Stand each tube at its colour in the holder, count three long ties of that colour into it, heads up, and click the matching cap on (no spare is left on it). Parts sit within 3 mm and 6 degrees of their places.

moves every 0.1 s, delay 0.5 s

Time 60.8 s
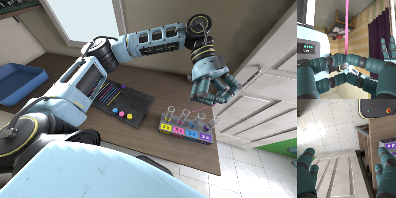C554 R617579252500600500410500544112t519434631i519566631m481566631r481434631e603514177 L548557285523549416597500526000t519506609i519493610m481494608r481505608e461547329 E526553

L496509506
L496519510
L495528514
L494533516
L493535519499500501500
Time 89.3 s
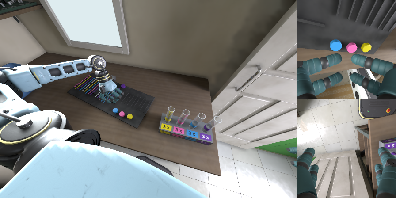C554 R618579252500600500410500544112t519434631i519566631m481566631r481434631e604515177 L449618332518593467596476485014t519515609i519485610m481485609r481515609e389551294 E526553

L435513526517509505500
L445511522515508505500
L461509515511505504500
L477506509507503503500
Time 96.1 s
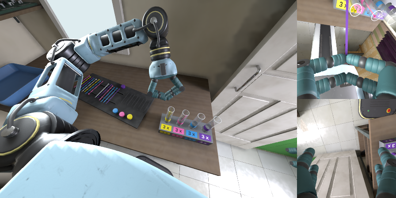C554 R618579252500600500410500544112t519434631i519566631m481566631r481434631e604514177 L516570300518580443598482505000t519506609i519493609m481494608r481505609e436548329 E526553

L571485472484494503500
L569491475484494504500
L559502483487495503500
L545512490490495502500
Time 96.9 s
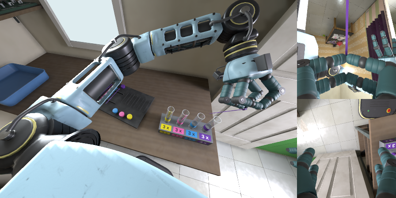C554 R617579252500600500410500544112t519434631i519566631m481566631r481434631e603514177 L567554279520556420597496522000t519506609i519493610m481494608r481505609e482544322 E526553

hold
hold
hold
hold
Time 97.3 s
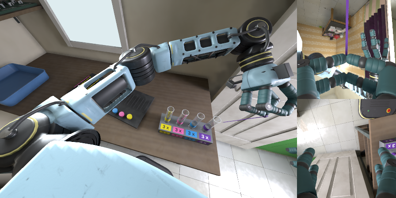C554 R617579252500600500410500544112t519434631i519566631m481566631r481434631e603514177 L580558277522549416597501526000t519506609i519493610m481494608r481505609e492547315 E526553

hold
L497499500
L496499500
hold
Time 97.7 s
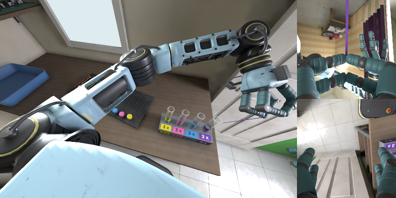C554 R617579252500600500410500544112t519434631i519566631m481566631r481434631e603514177 L580559277523549416596501526000t519506609i519493610m481494608r481505609e493547315 E526553

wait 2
L497497503499500500500
L496495507
L495494510i500509492
L496495509
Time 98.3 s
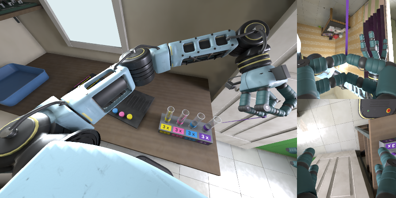C554 R617579252500600500410500544112t519434631i519566631m481566631r481434631e603514177 L580558277523549416596501526000t519506609i519493610m481494608r481505609e492547315 E526553

L497499506
L497505504
L497516505
L496527507
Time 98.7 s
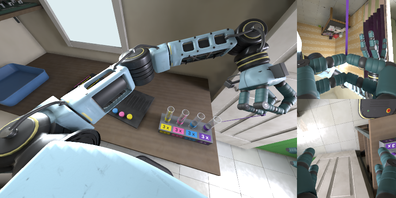C554 R617579252500600500410500544112t519434631i519566631m481566631r481434631e603514177 L579558278523549416596501527000t519506609i519493610m481494608r481505609e492547316 E526553

L495535510
L495538511
L495538514499500501500
L495537517499500502500
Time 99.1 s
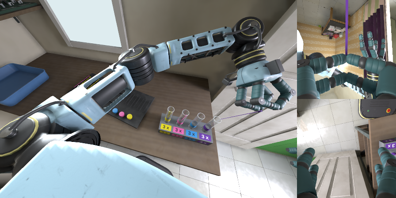C554 R617579252500600500410500544112t519434631i519566631m481566631r481434631e603514177 L579558281523548415596501526000t519506609i519493609m481494608r481505609e492547316 E526553

L495537517500500503500
L496538515500500504500
L497538511500500504500
L498538508500500504500
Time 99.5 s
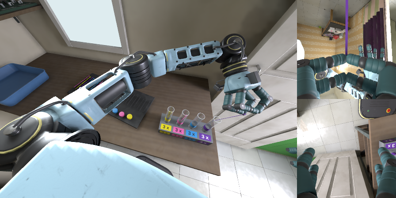C554 R617579252500600500410500544112t519434631i519566631m481566631r481434631e603514177 L578570285523548415596501526000t519506609i519493609m481494608r481505609e490552317 E526553

L498530506
L498520503500500502500
L498510501
L498504500500500500500
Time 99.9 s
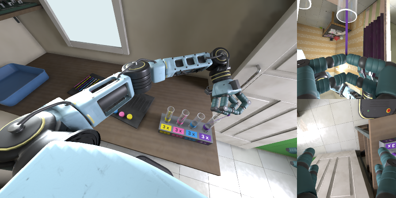C554 R617579252500600500410500544112t519434631i519566631m481566631r481434631e603514177 L577581290521548415596504526000t519506609i519493609m481494608r481505609e491558316 E526553

hold
hold
hold
hold
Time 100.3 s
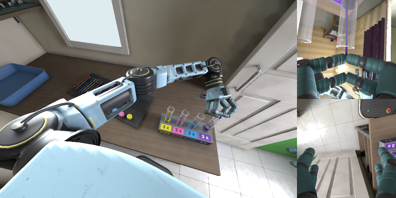C554 R617579252500600500410500544112t519434631i519566631m481566631r481434631e603514177 L576593293519548414596508526000t519506609i519493609m481494608r481505609e493562313 E526553

L499498499t500497498i500505496m500504497r500496497
L499497499t500500499i500501500m500500499r500500499
L498495499t500502500i500498500m500498500r500502500
L496491499t500508500i500492500m500493500r500508500
L489483502502501499500t500508500m500492500r500508500
L479477506504501498500
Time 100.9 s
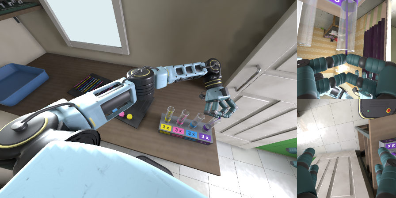C554 R617579252500600500410500544112t519434631i519566631m481566631r481434631e603514177 L576593293519548414596508526000t519506609i519493609m481494608r481505609e494563313 E526553

L463479512507502497500
L449485516510503497500
L437494520512504496500
L429500522514505495500
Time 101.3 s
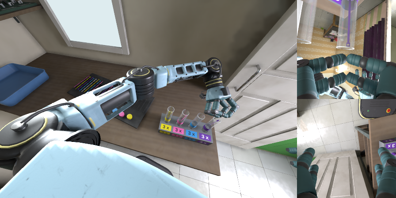C554 R617579252500600500410500544112t519434631i519566631m481566631r481434631e603514177 L576593293519548414596508526000t519507609i519492609m481493609r481507609e493562313 E526553

L426505523514505495500e430492520
L425509524514506496500
L425512524514506497500
L425514524515507497500
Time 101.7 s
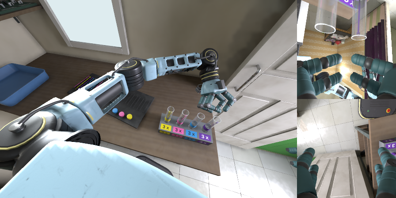C554 R617579252500600500410500544112t519434631i519566631m481566631r481434631e603514177 L566586296519554418597503525013t519515609i519485609m481485609r481514609e481559322 E526553

L425515524515507497500
L425516525515507497500
L425517525514508498500
L426518524514508498500
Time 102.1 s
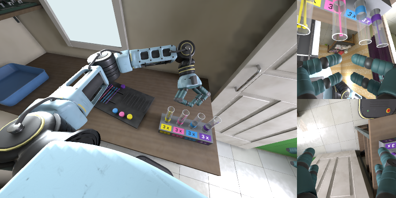C554 R617579252500600500410500544112t519434631i519566631m481566631r481434631e604514177 L543587304520566427598494520013t519515609i519485609m481485609r481515609e457557330 E526553

L426519524514508499500
L427519524515508499500
L427520525515508499500
L427520524514508499500
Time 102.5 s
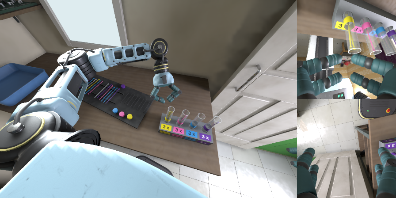C554 R618579252500600500410500544112t519434631i519566631m481566631r481434631e604514177 L518592313519577439598486512013t519515609i519485609m481485609r481515609e433556328 E526553

L427520524514508500500
L427521524514508500500
L427521525515508501500
L427521525515508501500
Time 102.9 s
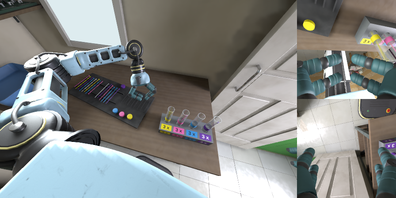C554 R618579252500600500410500544112t519434631i519566631m481566631r481434631e604514177 L493599321516585451598482501013t519515609i519485609m481485609r481515609e413555319 E526553

L427521524515508501500
L427522524514508502500
L427522524514508502500e483494467
L427522525514508502500e487496471
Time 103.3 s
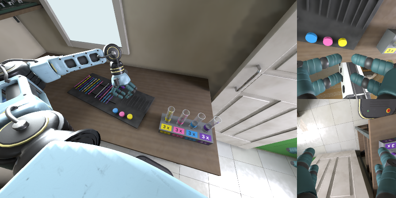C554 R618579252500600500410500544112t519434631i519566631m481566631r481434631e604514177 L468606330515592464597480489013t519515609i519485609m481485609r481515609e398554306 E526553

L427523524514508502500e490496474
L427523524514508503500e492496478
L427523523515508503500e494498482
L429523523514508504500
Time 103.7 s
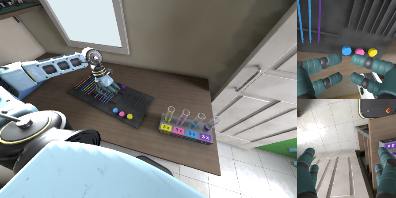C554 R618579252500600500410500544112t519434631i519566631m481566631r481434631e604514177 L444613339512597479596483478013t519515609i519485609m481485609r481515609e389550292 E526553

L437522521513508504500
L447519517511506504500
L463514511508504503500
L477509507505502502500
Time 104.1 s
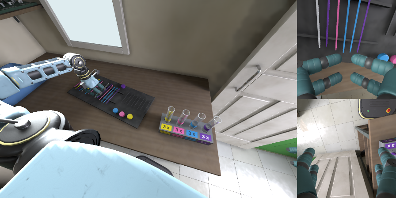C554 R618579252500600500410500544112t519434631i519566631m481566631r481434631e604514177 L420621348510599493594488467013t519515609i519485609m481485609r481515609e385549283 E526553

hold
hold
hold
hold
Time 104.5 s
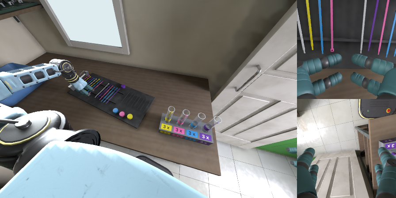C554 R618579252500600500410500544112t519434631i519566631m481566631r481434631e604514177 L398629356507600507590496457013t519515609i519485609m481485609r481515609e384548281 E526553

hold
hold
L501500499
L502500499
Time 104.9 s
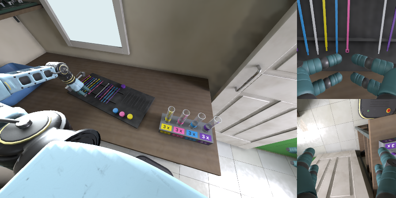C554 R618579252500600500410500544112t519434631i519566631m481566631r481434631e604514177 L392632358506599511590500455013t519515609i519485609m481485609r481515609e384549281 E526553

hold
L501499499
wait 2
L500503498500501500500
L500507498501502500500
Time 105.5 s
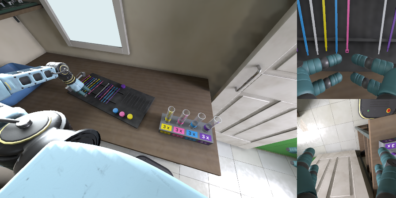C554 R618579252500600500410500544112t519434631i519566631m481566631r481434631e604514177 L393632358505599511590500456013t519515609i519485609m481485609r481515609e384549281 E526553

L500513499
L500515500
L501514500
L501509500
L501504500500500500500
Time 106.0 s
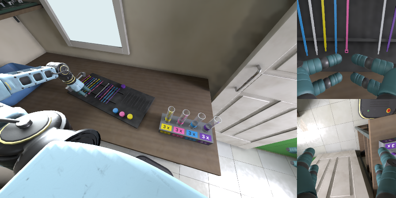C554 R618579252500600500410500544112t519434631i519566631m481566631r481434631e604514177 L393632358505599511589500455013t519515609i519485609m481485609r481515609e384549281 E526553

Lt500495500i500505500m500505500r500495500
hold
L500499500t500495500i500505500r500495500
Lt500495500i500505500m500505500r500495500
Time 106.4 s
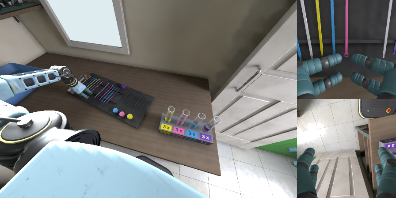C554 R618579252500600500410500544112t519434631i519566631m481566631r481434631e604514177 L393637358506599511589500454013t519515609i519485609m481485609r481515609e385549283 E526553

Lt500495500i500505500m500505500r500495500
Lt500495500i500505500m500505500r500495500
Lt500499499i500501499m500500499r500499499
Lt500498498i500503498m500503498r500497498
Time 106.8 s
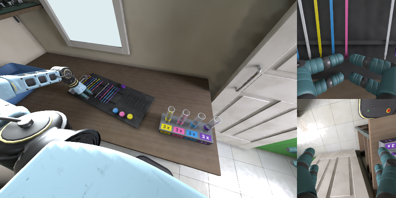C554 R618579252500600500410500544112t519434631i519566631m481566631r481434631e604514177 L393638358506599511589500454006t519511609i519489609m481489609r481511609e385549283 E526553

Lt500496497i500506495m500506496r500494496
Lt500494496i500509494m500509495r500491494
Lm500508495
hold
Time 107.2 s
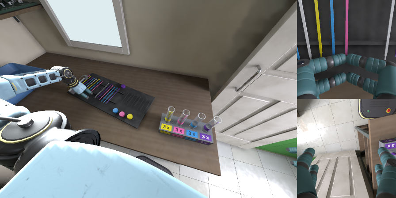C554 R618579252500600500410500544112t519434631i519566631m481566631r481434631e604514177 L393638358506599511589500454000t519506610i519493610m481493609r481507610e385549284 E526553

hold
L501495499
L502489499
L508476496499499499500
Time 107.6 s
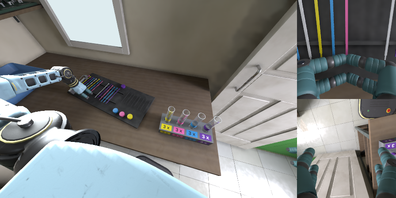C554 R618579252500600500410500544112t519434631i519566631m481566631r481434631e604514177 L393638358506599511589500454000t519505609i519494609m481494608r481505609e385549284 E526553

L516464492497497498500
L534459484495494495500t500499499i500503498m500502498r500498498
L550460476492490493500t500500499i500501499m500500499r500500499e496499486
L562463471490488492500
L566465470489487491500t500500499
L567466469488487491500i500501498
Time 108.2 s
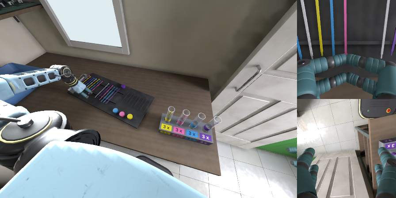C554 R618579252500600500410500544112t519434631i519566631m481566631r481434631e604514177 L393636358506599511589500454000t519505609i519494609m481494608r481505609e385549282 E526553

L568467469487487491500
L569467468486487492500
L569468468486487492500i500501499
L569468468486487493500
